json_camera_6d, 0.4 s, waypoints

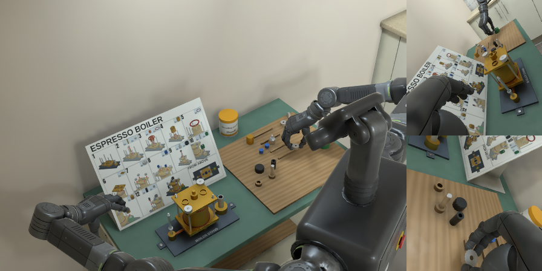R 327 34 1743, 6 75 66, -100 4 5, 18, tips 15 30 125, 24 63 125, 7 62 126, -10 42 57, -22 42 51. L -255 246 1363, 24 57 79, -60 73 -34, 96, tips 15 12 123, 21 -106 124, 4 -106 125, -13 -107 122, -28 -104 102. Base. Camera 1281, -6 -75 -66
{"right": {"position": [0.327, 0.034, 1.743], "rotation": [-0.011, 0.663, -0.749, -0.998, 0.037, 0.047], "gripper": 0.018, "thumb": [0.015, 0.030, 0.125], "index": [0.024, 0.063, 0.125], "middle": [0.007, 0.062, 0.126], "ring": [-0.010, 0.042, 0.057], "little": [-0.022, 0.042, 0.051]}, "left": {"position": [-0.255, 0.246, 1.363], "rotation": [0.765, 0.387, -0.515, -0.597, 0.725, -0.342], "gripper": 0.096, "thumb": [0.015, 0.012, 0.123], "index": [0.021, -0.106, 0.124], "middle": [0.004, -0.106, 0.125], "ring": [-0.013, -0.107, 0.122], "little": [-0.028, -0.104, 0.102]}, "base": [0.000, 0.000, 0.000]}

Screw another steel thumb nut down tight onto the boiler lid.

{"right": {"position": [0.245, 0.048, 1.689], "rotation": [-0.011, 0.662, -0.750, -0.998, 0.035, 0.046], "gripper": 0.003, "thumb": [0.016, 0.039, 0.123], "index": [0.023, 0.060, 0.124], "middle": [0.006, 0.057, 0.124], "ring": [-0.011, 0.042, 0.056], "little": [-0.021, 0.041, 0.052]}, "left": {"position": [-0.256, 0.246, 1.364], "rotation": [0.770, 0.383, -0.510, -0.591, 0.729, -0.345], "gripper": 0.096, "thumb": [0.015, 0.012, 0.123], "index": [0.021, -0.106, 0.124], "middle": [0.004, -0.106, 0.125], "ring": [-0.013, -0.107, 0.122], "little": [-0.028, -0.104, 0.102]}, "base": [0.000, 0.000, 0.000]}
